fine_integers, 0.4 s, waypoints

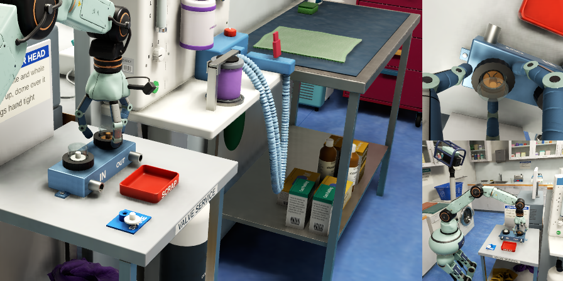R 611 -28 972, 0 0 -100, -94 33 0, 66, tips 0 -41 146, 37 18 147, -35 21 146. Camera -712 -575 1603, 89 21 -41, 26 -97 6
61125,-2774,97182,-18128,25623,33,6618,0,-4104,14627,3677,1846,14658,-3535,2095,14633

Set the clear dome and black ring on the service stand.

61124,-2776,98382,-18127,25630,37,4938,0,-3023,14630,2669,1522,14657,-2611,1539,14630
